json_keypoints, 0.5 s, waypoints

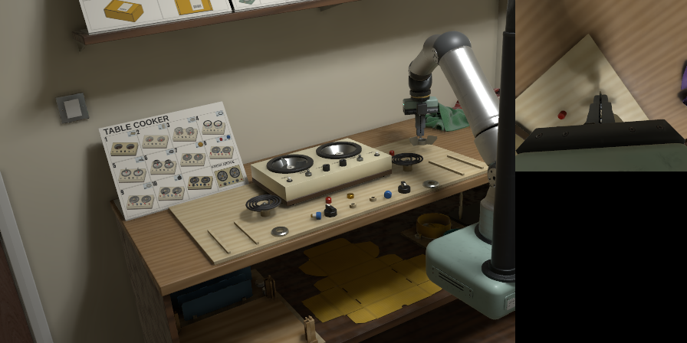R 614 -232 71, 1 -1 -100, -55 -84 0, 2. Base. Camera -777 1033 690, 85 -38 -36, -45 -89 -11
{"arm": {"points": [612.7, -231.2, 191.0, 619.9, -222.7, 71.0, 607.7, -241.2, 71.0]}, "base": [0.0, 0.0, 0.000]}

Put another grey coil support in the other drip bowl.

{"arm": {"points": [638.5, -53.0, 241.8, 641.7, -43.7, 121.8, 636.4, -63.1, 121.8]}, "base": [0.0, 0.2, 0.000]}
